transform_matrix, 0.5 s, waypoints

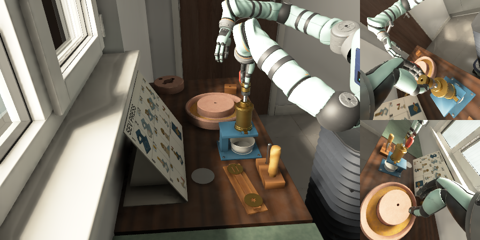R 553 -292 251, 0 0 -100, 57 82 0, 35, tips 13 16 105, 17 63 106, 3 63 105. L 527 1 267, 0 1 -100, 13 99 1, 20, tips 12 -23 104, 18 -57 106, 3 -55 105. Base. Camera 745 856 661, 0 -86 -52, -100 3 -5
right matrix: -0.820 0.572 -0.001 0.553 0.572 0.820 0.003 -0.292 0.002 0.002 -1.000 0.251; gripper: 0.035; thumb: 0.013 0.016 0.105; index: 0.017 0.063 0.106; middle: 0.003 0.063 0.105
left matrix: -0.991 0.130 -0.002 0.527 0.130 0.991 0.008 0.001 0.003 0.008 -1.000 0.267; gripper: 0.020; thumb: 0.012 -0.023 0.104; index: 0.018 -0.057 0.106; middle: 0.003 -0.055 0.105
base: 0.000 0.000 0.000

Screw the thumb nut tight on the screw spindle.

right matrix: -0.820 0.572 -0.001 0.553 0.572 0.820 0.002 -0.292 0.002 0.001 -1.000 0.251; thumb: 0.013 0.015 0.104; index: 0.017 0.064 0.105; middle: 0.004 0.063 0.105
left matrix: -0.782 0.623 0.001 0.527 0.623 0.782 0.006 0.001 0.003 0.005 -1.000 0.268; gripper: 0.021; thumb: 0.013 -0.022 0.104; index: 0.018 -0.058 0.105; middle: 0.003 -0.057 0.105
